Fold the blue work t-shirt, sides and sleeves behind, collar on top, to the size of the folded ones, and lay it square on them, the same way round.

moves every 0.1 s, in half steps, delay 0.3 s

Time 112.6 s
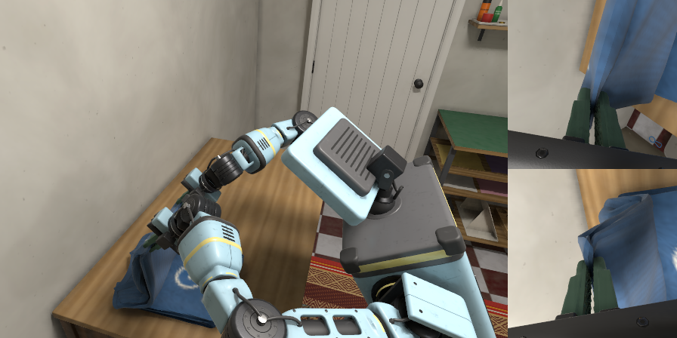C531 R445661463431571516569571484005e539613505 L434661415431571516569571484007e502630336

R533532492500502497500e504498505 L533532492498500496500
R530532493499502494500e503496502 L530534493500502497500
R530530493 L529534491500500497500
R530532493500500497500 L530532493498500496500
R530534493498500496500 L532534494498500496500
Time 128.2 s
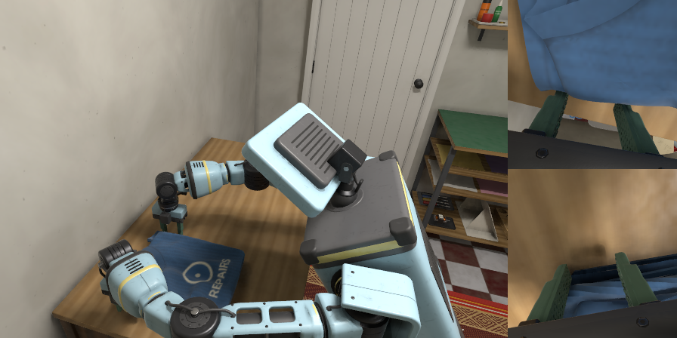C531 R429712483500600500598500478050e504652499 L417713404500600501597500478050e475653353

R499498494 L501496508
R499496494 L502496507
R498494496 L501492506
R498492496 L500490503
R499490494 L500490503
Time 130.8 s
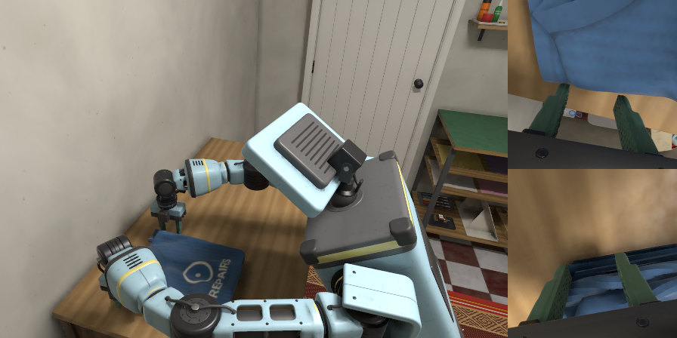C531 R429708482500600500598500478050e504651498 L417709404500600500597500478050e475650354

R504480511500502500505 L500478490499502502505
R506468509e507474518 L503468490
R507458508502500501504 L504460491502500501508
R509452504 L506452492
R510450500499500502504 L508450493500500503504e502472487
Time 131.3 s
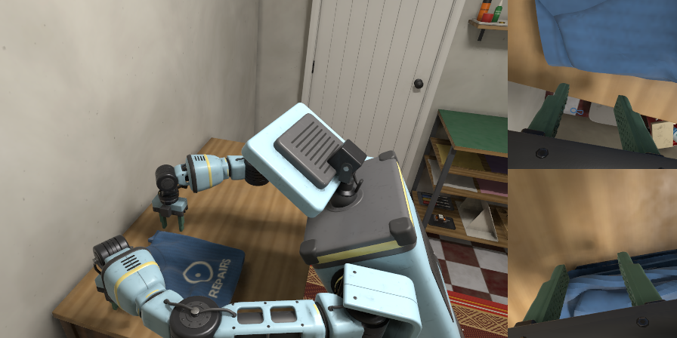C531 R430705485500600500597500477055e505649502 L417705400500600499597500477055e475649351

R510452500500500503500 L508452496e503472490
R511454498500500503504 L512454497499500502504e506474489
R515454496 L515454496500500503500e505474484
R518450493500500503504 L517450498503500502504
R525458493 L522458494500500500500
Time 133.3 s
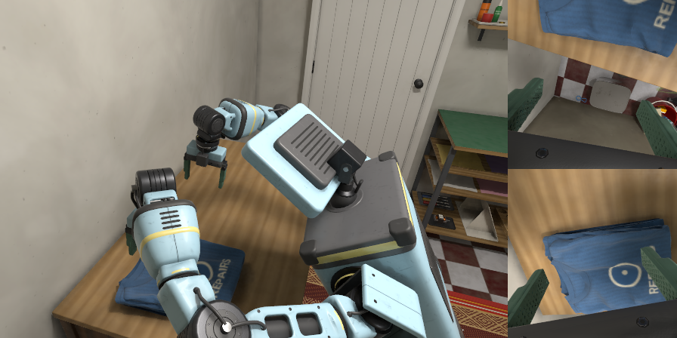C531 R463647477487599503597514478103e524615525 L446647394487599503596513477104e486623330

R535462486 L532462497
R511488496 L511488498
R497502500501500498500
R497502500
hold
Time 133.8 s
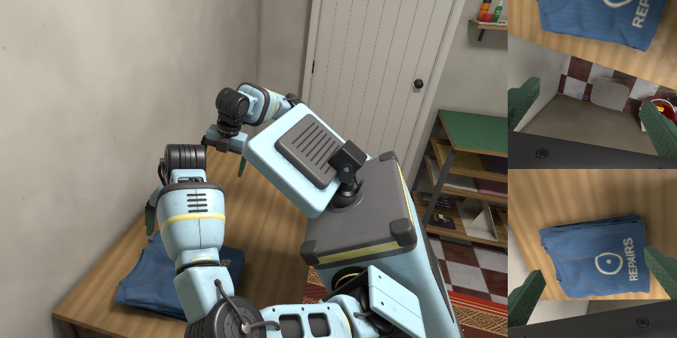C531 R477633472483598504596518478110e530606526 L458633393482598504596518478110e491615327

hold
hold
hold
hold
hold
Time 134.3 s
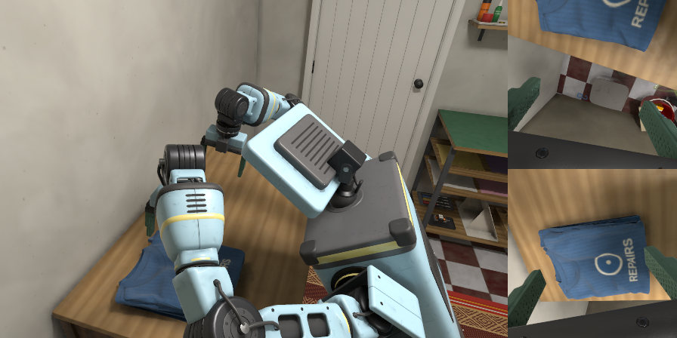C531 R476633472483598504596517478110e530606526 L458633393483598504596517478110e491615327

hold
hold
hold
hold
hold
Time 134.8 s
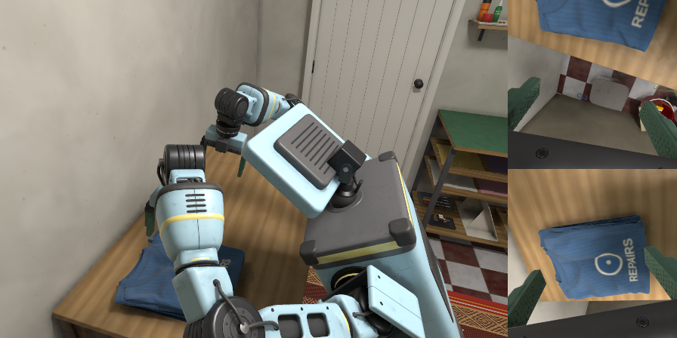C531 R476633472483599504596517478110e530606526 L458633393483598504596517478110e491615327

hold
hold
hold
hold
hold
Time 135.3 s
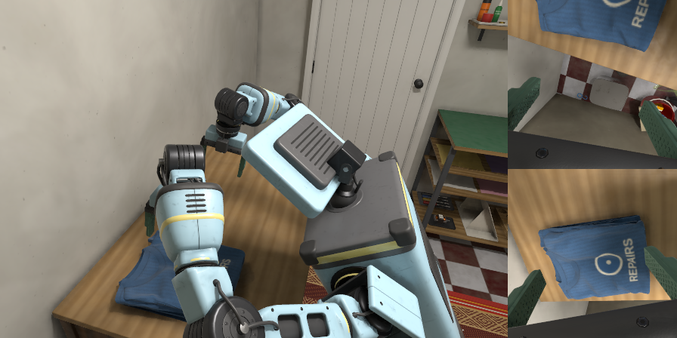C531 R476633472483599504596517478110e530606526 L458633393483598504596517478110e491615327

done
